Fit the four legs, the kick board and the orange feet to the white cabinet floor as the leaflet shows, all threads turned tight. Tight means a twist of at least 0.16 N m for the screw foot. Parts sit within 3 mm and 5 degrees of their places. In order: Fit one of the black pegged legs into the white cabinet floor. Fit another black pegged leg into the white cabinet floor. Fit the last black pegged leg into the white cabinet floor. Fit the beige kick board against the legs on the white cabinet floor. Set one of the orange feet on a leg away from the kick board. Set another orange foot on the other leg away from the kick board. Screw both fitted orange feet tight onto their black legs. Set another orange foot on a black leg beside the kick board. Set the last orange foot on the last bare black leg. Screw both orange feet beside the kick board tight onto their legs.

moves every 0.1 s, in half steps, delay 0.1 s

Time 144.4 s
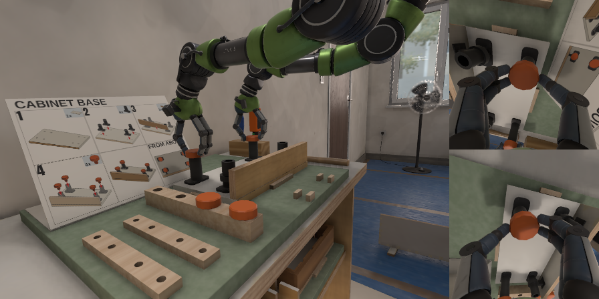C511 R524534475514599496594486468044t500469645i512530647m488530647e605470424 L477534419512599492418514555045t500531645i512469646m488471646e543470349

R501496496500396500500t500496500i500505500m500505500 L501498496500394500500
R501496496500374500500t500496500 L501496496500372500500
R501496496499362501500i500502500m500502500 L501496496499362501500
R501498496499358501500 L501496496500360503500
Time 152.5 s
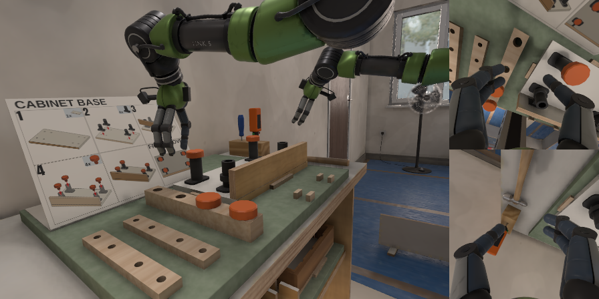C511 R575518490466580549476543413063t500459645i512540647m488540647e656485388 L468526392498600497519504598063t500540645i512461647m488461646e541476332

R566494511535474491500 L485502454500444497500
R540498506522484493500 L490502469501462499500
R520500502 L495500485500480500500
R510500501 L498500493500490500500
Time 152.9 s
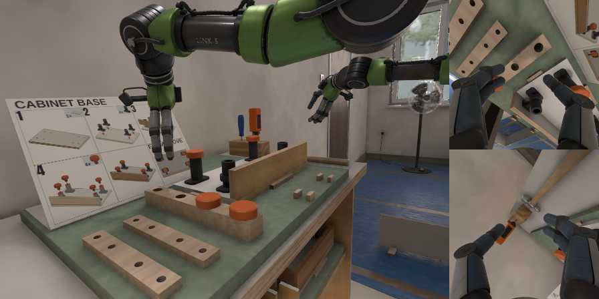C511 R585517492462572559490560421063t500459645i512540647m488540647e661483380 L466526385501600497489503599063t500540645i512461647m488461646e544477328

hold
hold
hold
B499500500
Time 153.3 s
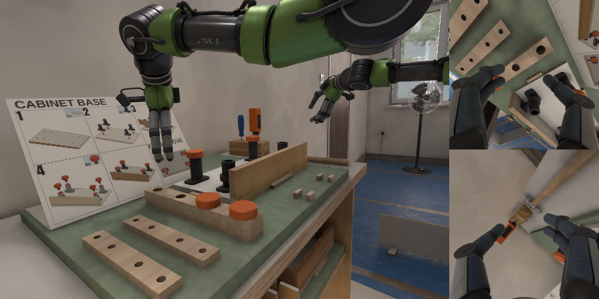C511 R586517493462571559491561421063t500459645i512540647m488540647e661483380 L466527384501600497486503599063t500540645i512461647m488461646e544477328

B491500500
B476499500
R507496495501500501500 B460499500
B451499500
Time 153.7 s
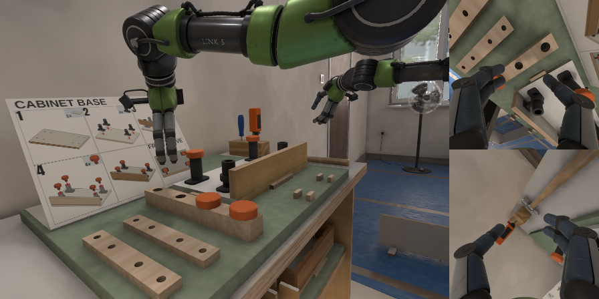C511 R592518488462571559491561421063t500459645i512540647m488540647e669483374 L471528380501600496486504599063t500540645i512461647m488461646e552478322

B448499500
L504496496 B453499500
B466499500
B483499500
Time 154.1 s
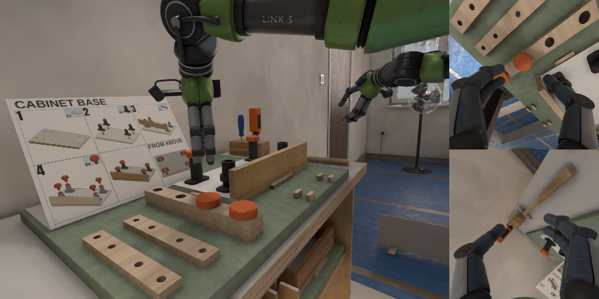C511 R610516473461570560490562422063t500459645i512540647m488540647e684483362 L490525365500600497486503599063t500540645i512461647m488461646e566477310

hold
hold
hold
hold
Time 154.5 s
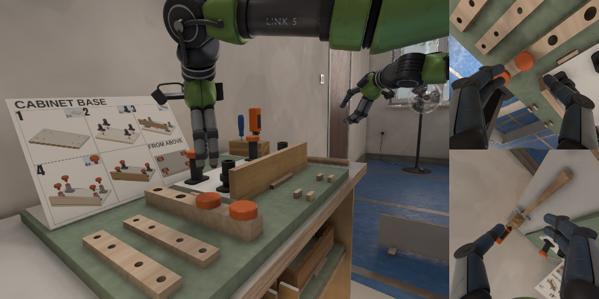C511 R608518475462571560491561421063t500459645i512540647m488540647e685483361 L488527367501600496486504599063t500540645i512461647m488461646e567477310

hold
hold
hold
hold
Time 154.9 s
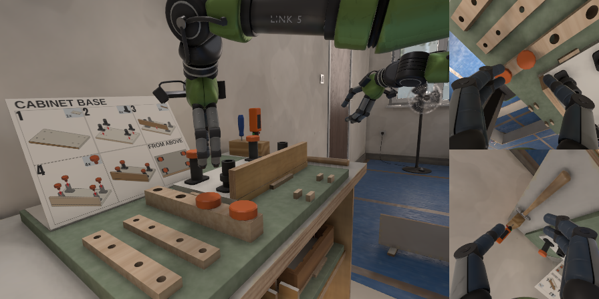C511 R610517473462570560491562422063t500459645i512540647m488540647e685483361 L490526365501600497486503599063t500540645i512461647m488461646e567477310

hold
hold
R503498497
hold
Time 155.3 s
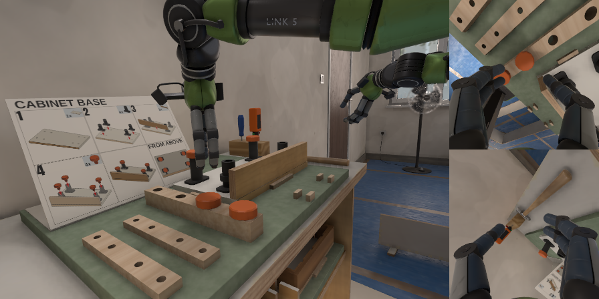C511 R609517474462571560491561422063t500459645i512540647m488540647e685483361 L489527366501600497486503599063t500540645i512461647m488461646e567477310

hold
L501506499
L500514500
L499528501
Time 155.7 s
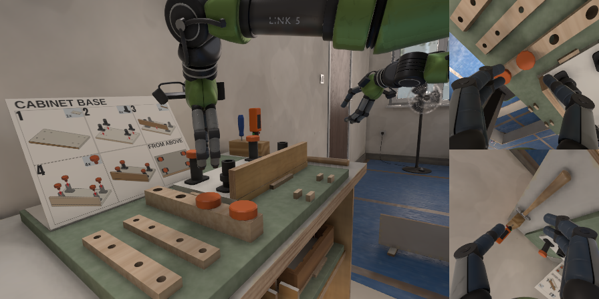C511 R609517474462570560491562422063t500459645i512540647m488540647e685483361 L489527366501600497486503599063t500540645i512461647m488461646e567477310

L500540500
L500550500
L501550499
L501542499
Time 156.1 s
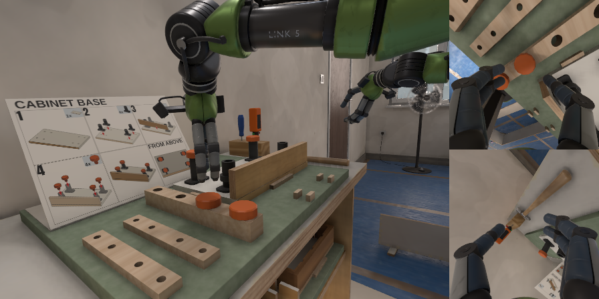C511 R609517474462571560491562422063t500459645i512540647m488540647e685483361 L489535366501600497486503599063t500540645i512461647m488461646e567477310

L500532500
hold
hold
L503502500
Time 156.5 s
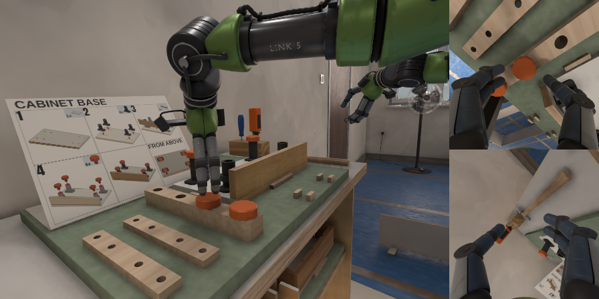C511 R609517474462571560491561422063t500459645i512540647m488540647e685483361 L488539366501600497486503599063t500540645i512461647m488461646e567477310

hold
hold
hold
L501508499499500501500t500496501i500504500m500504501
L501518499t500495501i500505500m500505501
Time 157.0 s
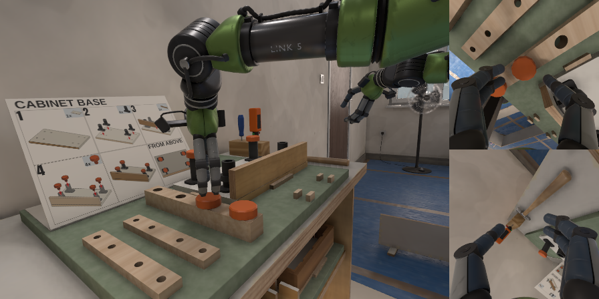C511 R609517474462570560491562422063t500459645i512540647m488540647e685483361 L488539366501600497486503599062t500540645i512461647m488461646e567477310

L501530499t500495500i500505500m500505500
L500534500t500495500i500505500m500505500
L500532500t500495500i500505500m500505500
L501526499t500495500i500505500m500505500
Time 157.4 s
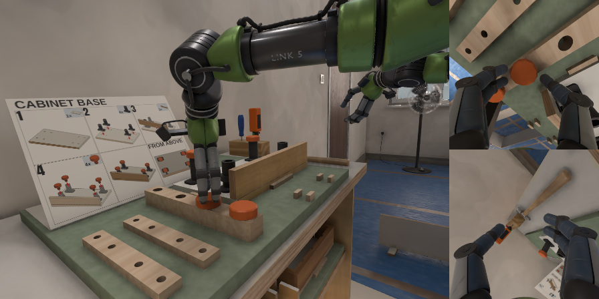C511 R609517474462571560491562422063t500459645i512540647m488540647e685483361 L488545366500600496486504599049t500533646i512467647m488467647e566477310

Lt500495500i500505500m500505500
Lt500495500i500505500m500505500
L501496499t500499500i500501500m500501500
L503486500t500493498i500505499m500505499
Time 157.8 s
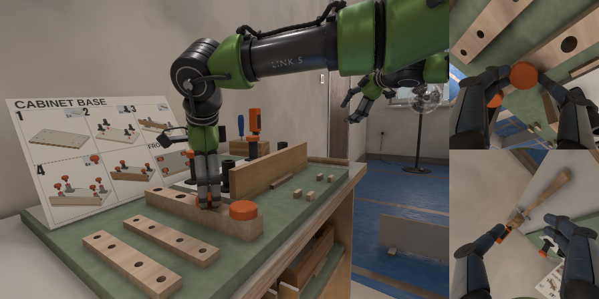C511 R609517474462570560491562422063t500459645i512540647m488540647e685483361 L488546366500600496486504599043t500531646i512470647m488470647e566477310

L503464500t500487496i500510497m500510497
L501438501t500483494i500513496m500513496
L503412503
L507398507t500484496i500513497m500514497
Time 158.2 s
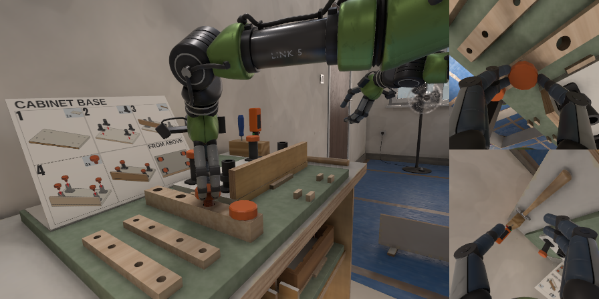C511 R609517474462571560491562422063t500459645i512540647m488540647e685483361 L488538366500600496486504599040t500528644i512471646m488471646e567477310

L521404527
L537424552i500514497
L558452585
L574474610
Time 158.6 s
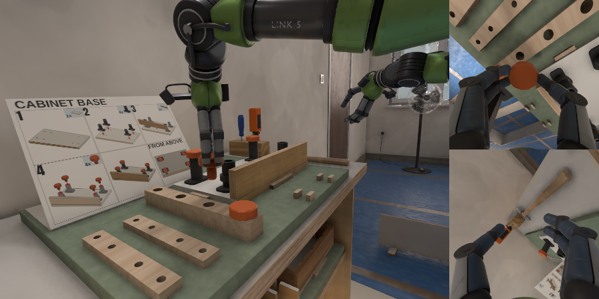C511 R609517474462570560491562422063t500459645i512540647m488540647e685483361 L493525373500600496486504599040t500529645i512471646m488471647e568477312

L584490627
L589496634
L590498636
L590498636
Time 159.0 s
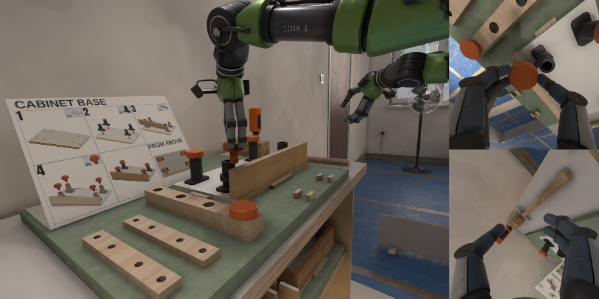C511 R609517474462571560491562422063t500459645i512540647m488540647e685483361 L506524394500600496486504599040t500529645i512471646m488471647e571476320

L592498634
L592498634
L590496636
L590496636
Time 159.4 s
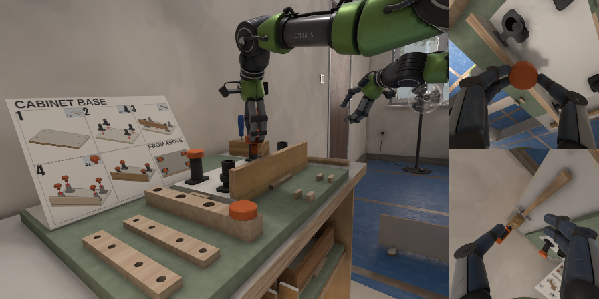C511 R609517474462571560491562422063t500459645i512540647m488540647e685483361 L521524416500600495486505599040t500529645i512471646m488471647e573472331

L590498636
L592498634
L589498631
L584496625
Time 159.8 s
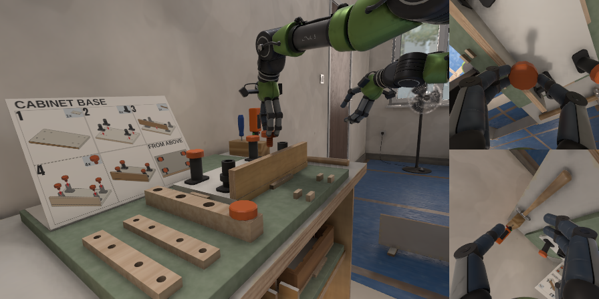C511 R609517474462571560491561422063t500459645i512540647m488540647e685483361 L535525439500600495486505599040t500529645i512471646m488471647e575464346

L573496607
L559496583
L540496555
L523496531
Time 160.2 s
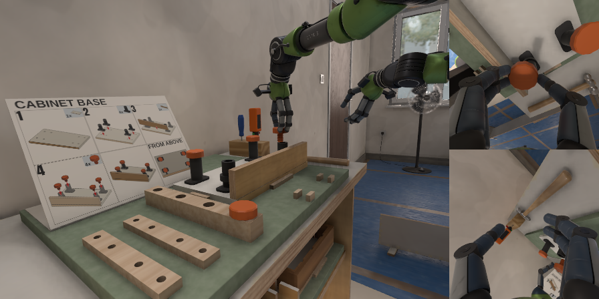C511 R609517474462571560491561422063t500459645i512540647m488540647e685483361 L545525454500600495486505599040t500529645i512471646m488471647e577453359

L511496512
hold
hold
hold
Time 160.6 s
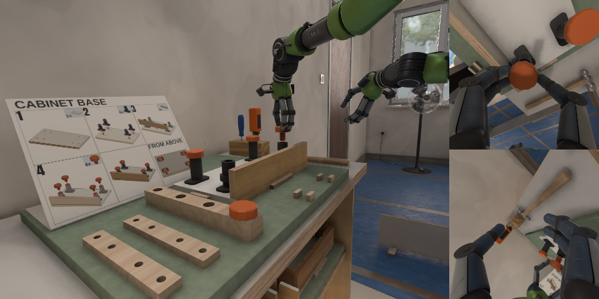C511 R609517474462571560491561422063t500459645i512540647m488540647e685483361 L547524456500600496486504599040t500529645i512471646m488471647e577451361

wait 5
L500500494
L500504494501500499500
L500512494
L501518496
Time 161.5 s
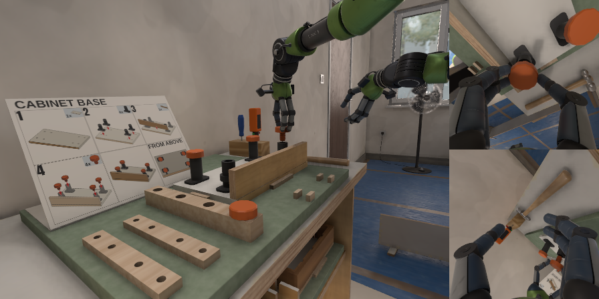C511 R609517474462571560491561422063t500459645i512540647m488540647e685483361 L546525456500600496486504599040t500529645i512471646m488471647e577451360

L501524496
L500524497
L500524497
L500518497
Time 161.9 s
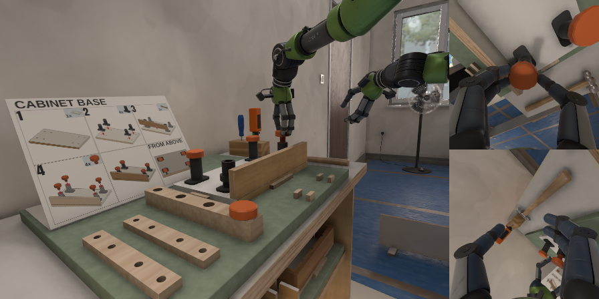C511 R609517474462571560491561422063t500459645i512540647m488540647e685483361 L546529456501600496486504599040t500529645i512471646m488471647e576450362

L501510496
hold
hold
hold
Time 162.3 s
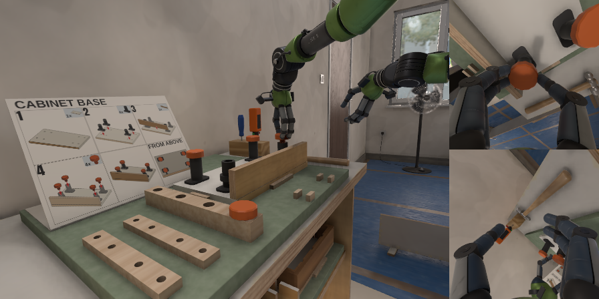C511 R609517474462570560491561422063t500459645i512540647m488540647e685483361 L546530456501600497486504599040t500529645i512471646m488471647e576449362

L501502496t500488497i500510498m500510498
L501500496t500496499i500503499m500504499
L501498496t500501500i500499500m500499500
L501496496t500502500i500498500m500498500
L501490496t500503500i500497500m500497500
L501482496t500504500i500496500m500496500
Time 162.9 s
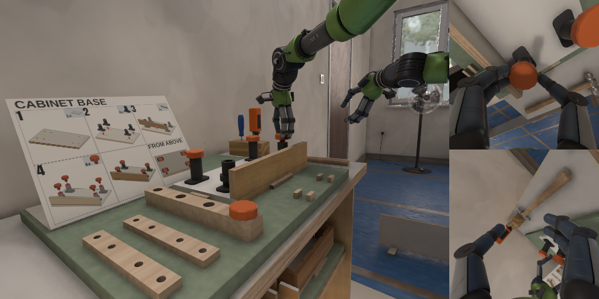C511 R609517474462571560491561422063t500459645i512540647m488540647e685483361 L546530456501600496486504599045t500531645i512469646m488469647e576449362

L500466492t500510500i500490500m500491500
L496454483501502501500i500492500
L485456460507504504500
L475462435516506506500
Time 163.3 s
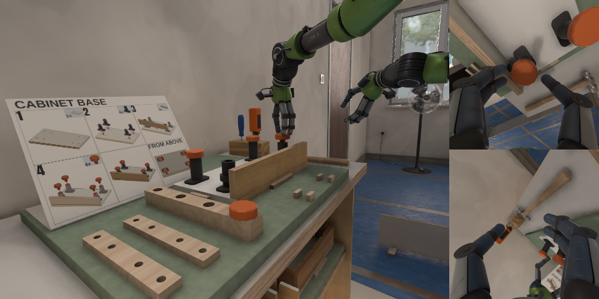C511 R609517474462571560491561422063t500459645i512540647m488540647e685483361 L546525455500600497487503599062t500540645i512461646m488461647e577455357

L464474400525508511500
L452480368531510517500
L445484346532512524500
L441486336534514528500
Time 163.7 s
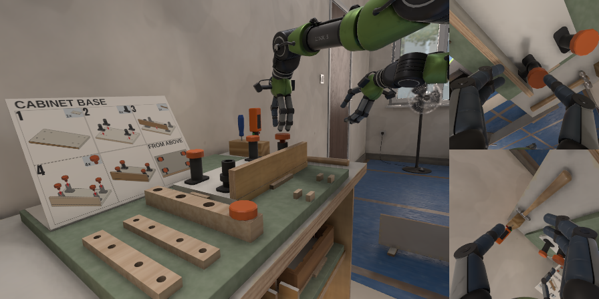C511 R609517474462571560491561422063t500459645i512540647m488540647e685483361 L540521440494599511491489599064t500541645i512460646m488460647e581473334

L441488333531514531500
L439492335524512533500
L438494336516510530500
L437498338506510529500
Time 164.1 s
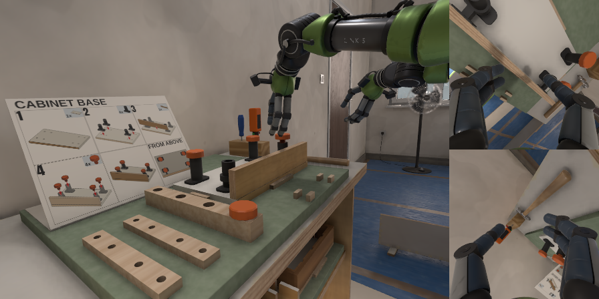C511 R609517474462570560491561422063t500459645i512540647m488540647e685483361 L530519414479594528502472596064t500541645i512460646m488460647e590483308

L438502339494510524500
L437506340483508519500
L437510343472508510500
L437514343465508500500
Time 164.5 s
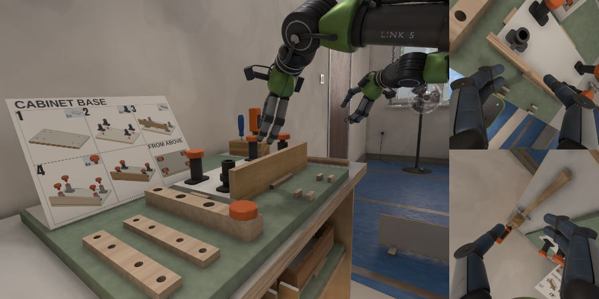C511 R609517474462570560491561422063t500459645i512540647m488540647e685483361 L519520389468591526511476596064t500541645i512460646m488460647e596485296

L436516345457508491500
L434516349455508481500
L442530370456506474500
L455554397460504467500
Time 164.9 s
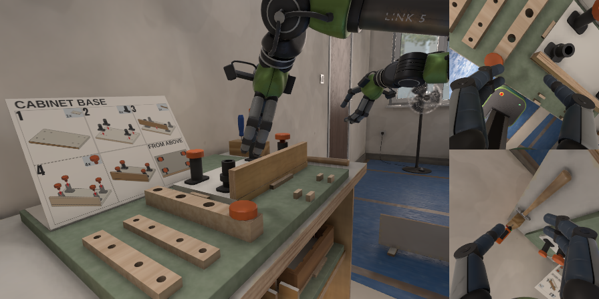C511 R609517474462571560491561422063t500459645i512540647m488540647e685483361 L509522364474596508515496599064t500541645i512460646m488460647e592485297

L471574433464502465500
L483582465471500466500
L492570485480498474500
L498548496488498484500
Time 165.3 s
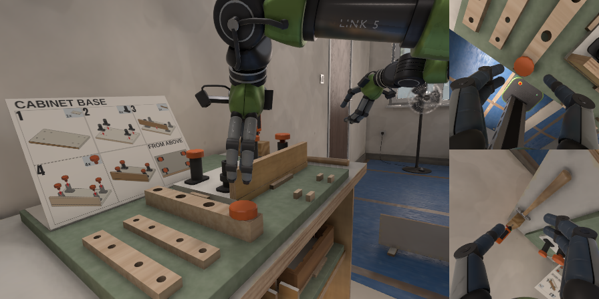C511 R609517474462571560491562422063t500459645i512540647m488540647e685483361 L504534353492599490517511598064t500541645i512460646m488460647e581483302

L501526499
hold
L501504499
hold
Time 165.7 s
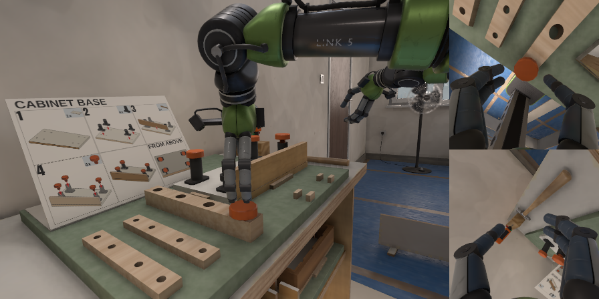C511 R609517474462571560491562422063t500459645i512540647m488540647e685483361 L504539353498599486517514597064t500541645i512460646m488460647e579482303

hold
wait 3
L503498500
L504500501
hold
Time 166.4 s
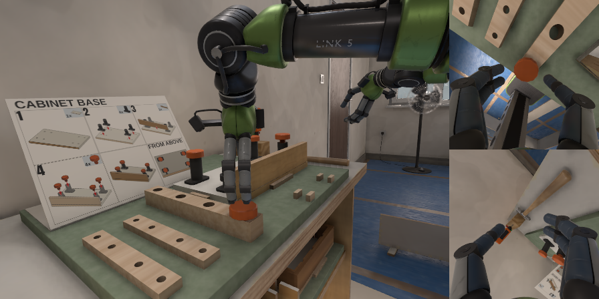C511 R609517474462571560491562422063t500459645i512540647m488540647e685483361 L504539353497599486517514598064t500541645i512460646m488460647e579482303

hold
hold
R499498499 Lt500499500i500501500m500501500
R488498495497496494500 L501508499t500495500i500505500m500505500
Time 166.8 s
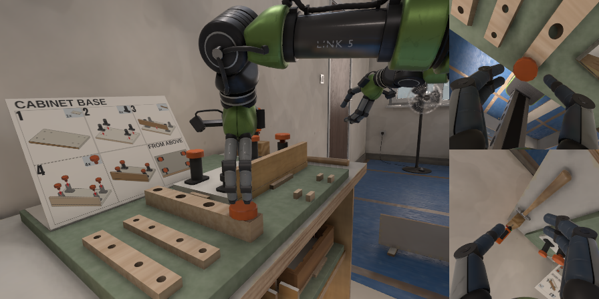C511 R609517474462571560491561422063t500459645i512540647m488540647e685483361 L504539353497599486517514597064t500541645i512460646m488460647e579482303

R471500490494492486500 L501518499
R443500486487484475500 L503530500t500495500i500505500m500505500
R415500480481478464500 L501534501t500495500i500505500m500505500
R394500474475470456500 L501532501i500505500m500505500
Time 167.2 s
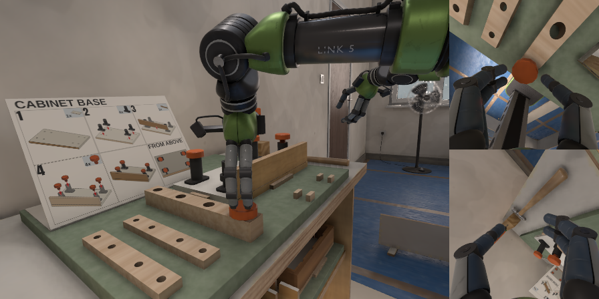C511 R602517472467578553503558418063t500459645i512540647m488540647e682484367 L504543353498599486517514597052t500535645i512466646m488466647e579482303

R381502468471466452500 L500524500t500496500i500505500m500505500
R376502464466462454500 L501516499501502501500t500496500i500505500m500505500
R375500462465458455500 Lt500496500i500505500m500501500
R376500464464456457500 Lt500501500i500500501
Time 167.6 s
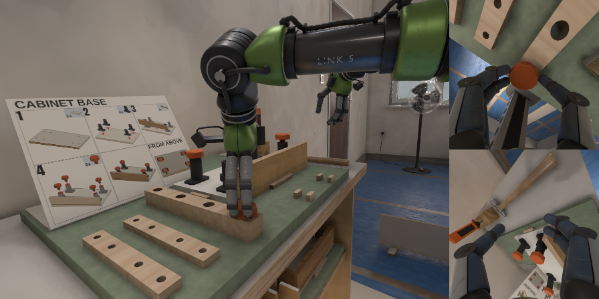C511 R582519467481592534532539413063t500459645i512540647m488540647e667485380 L504547353497599486518514597044t500532645i512470646m488470647e579482303

R377500467463456461500 Lt500495499i500504499m500505499
R375500468461456462500 Lt500488498i500509498m500510498
R378500468460458467500 L501498499t500483496i500513497m500513497
R389502470462460471500 L501492499t500485496
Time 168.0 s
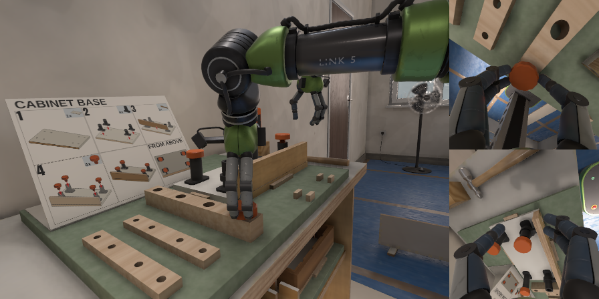C511 R562520461497599511558511419063t500459645i512540647m488540647e646480394 L504547353497599486518514597042t500530645i512471646m488471646e579482303

R405506474465466476500 L503480497t500484496i500513497m500514497
R427510480472474483500 L503454497
R447514484480480490500 L503428500500498500500
R467514489487486494500 L503404506500496500500
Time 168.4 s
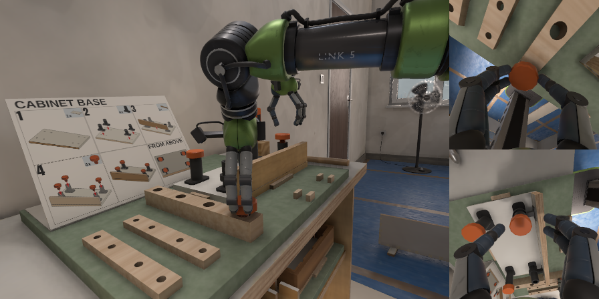C511 R549522457508599494571490430063t500459645i512540647m488540647e630472402 L504541353497599487518514597042t500530645i512471646m488471646e580482303

R480512493491492498500 L501394517500492500500
R490506496496496499500 L497406548500478500500
L493432585501462499500
L488460624501444499500
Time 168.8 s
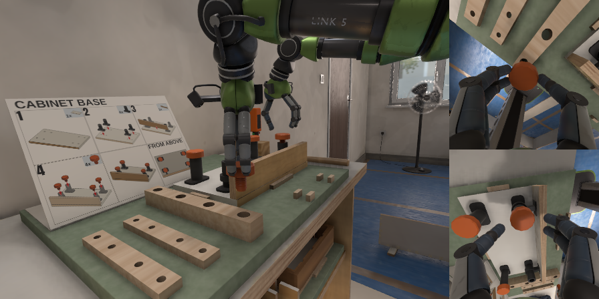C511 R546523456510599491573486433063t500459645i512540647m488540647e627469404 L504526359498599486508514599042t500530645i512471646m488471646e577481306

L486480649501432499500
L486490662501428501500
L486494662501428501500
L489494644501436501500
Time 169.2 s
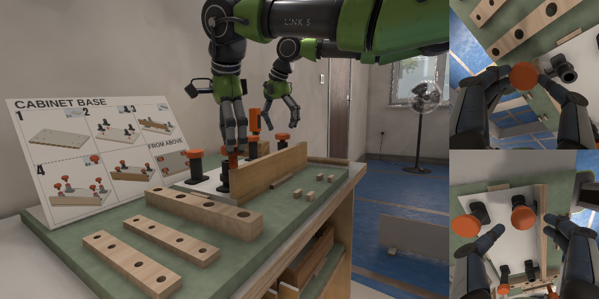C511 R546523456510599491573486433063t500459645i512540647m488540647e627469404 L501524384504599486470514594042t500530645i512471646m488471646e570476318

L490494618501446501500
L494496581501464501500
L497498548501478501500
L501498523
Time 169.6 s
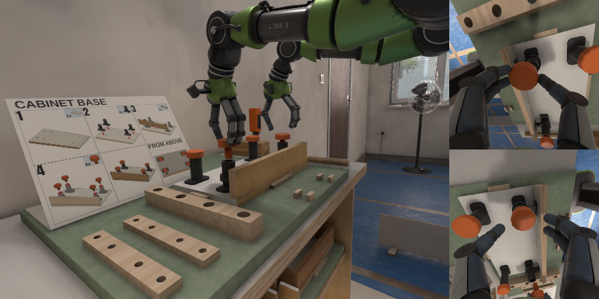C511 R546523456510599491573486433063t500459645i512540647m488540647e627469404 L499524400508599488448514584042t500530645i512471646m488471646e565470329

hold
hold
L501498499
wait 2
R503508500t500505500i500495500m500495500 L501502499500498500500
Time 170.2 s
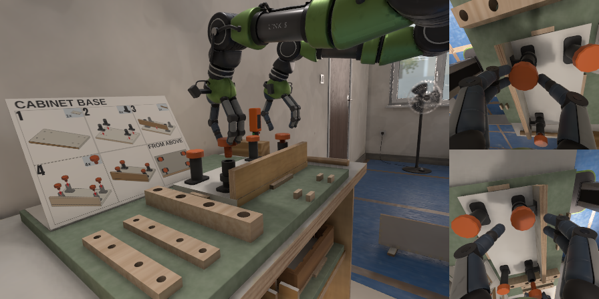C511 R546523456510599491573486433063t500459645i512540647m488540647e627469404 L499524401507599489447514583042t500530645i512471646m488471646e565470330

R501518499 L501506499
R501530499t500505500i500495500m500495500 L501514499
R501534499t500505500i500495500m500495500 L501520499
R501532499t500505500i500495500m500495500 L501526499
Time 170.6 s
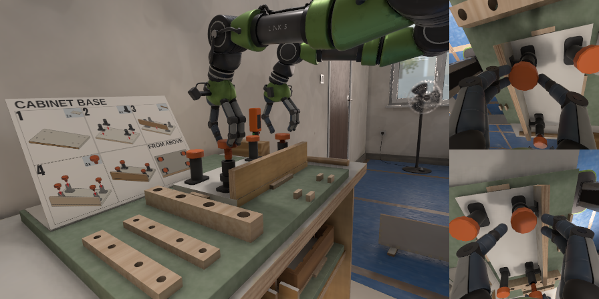C511 R546527456510599491573486433052t500465645i512534647m488534647e627469404 L499526401508599489446514583042t500530645i512471646m488471646e565470330

R503524500t500505500i500495500m500494500 L504528498
Rt500505500i500495500m500494500 L504524498
Rt500505500i500495500m500499500 L503520500
Rt500501500i500499500m500498499
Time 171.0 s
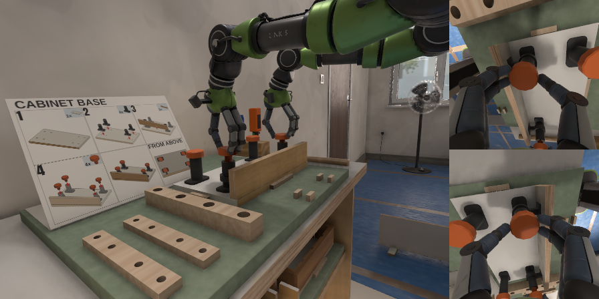C511 R546530456510599491573486433044t500469646i512530647m488531647e627469404 L499530401508599488446514583042t500530645i512471646m488471646e565470330

R501502499t500506499i500495499m500493499
R501502499t500512496i500490497m500488497 L501502499
Rt500516495i500487497m500485497
hold
Rt500515496i500487497
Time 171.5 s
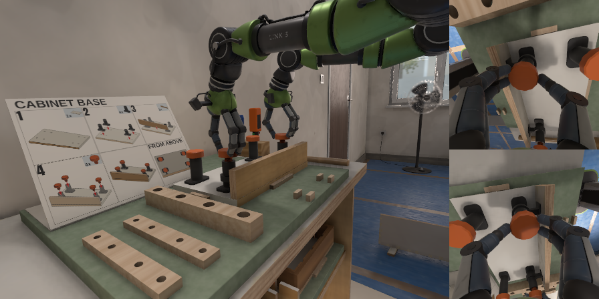C511 R546531456510599491573486433041t500471645i512529646m488530647e627469404 L499531401508599489446514583041t500530645i512471646m488471646e565469330

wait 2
R501500499500518500500 L503502500500518500500
R503500500500540500500 L504502498500540500500
R503500500500576500500 L504502498500576500500
R504502501500606500500 L506502497500606500500
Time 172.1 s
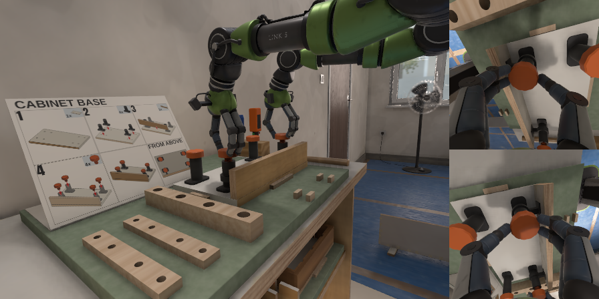C511 R546531456509599489564486425041t500471645i512529646m488530647e626469404 L499531401506599488456514589042t500530645i512471646m488471646e564469330

R506502500500628500500 L507502498500630500500
R506502500500638500500 L507502498500640500500
R506502500501642499500 L506502497500644500500
R504502498501644499500 L506502497500644497500
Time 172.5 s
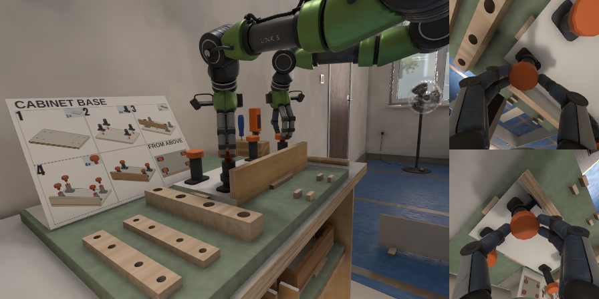C511 R547531456500599485502485401041t500471645i512529646m488530647e621466405 L500531401496599486523515596042t500530645i512471646m488471646e560466332

R504502498501644499500 L504502496500644497500
R506502497501644499500 L504502496500644497500
R506502497500644497500 L504502496499644499500
R506502497500644497500 L503502494499644499500
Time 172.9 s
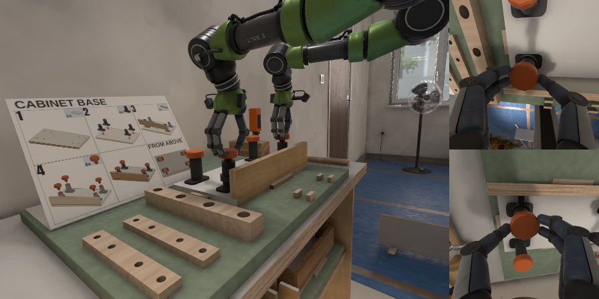C511 R547531456489599490430485430041t500471645i512529646m488530647e615459408 L500531401487599493585515551042t500530645i512471646m488471646e554459337

R504502496499642499500 L503502494499644499500
R504502496499642499500 L501502493499644499500
R503502494499642499500 L500502494497644500500
R503502494497644500500 L500502494497644500500
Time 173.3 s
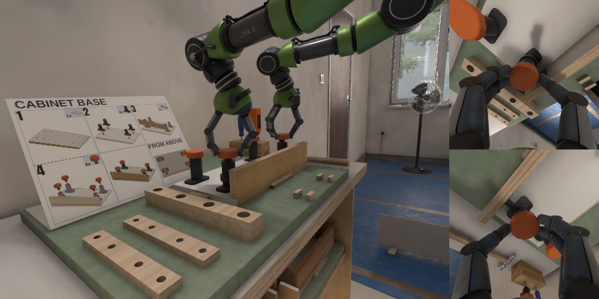C511 R547531456485599501401485500041t500471644i512529646m488530647e609451413 L500531400486599505596515475042t500530645i512471646m488471646e550452343

R501502496497644500500 L498502496497644500500
R501502496497644500500 L498502496497644500500
R500502497497644500500 L498502496496644502500
R500502497497644503500 L497502497497644503500
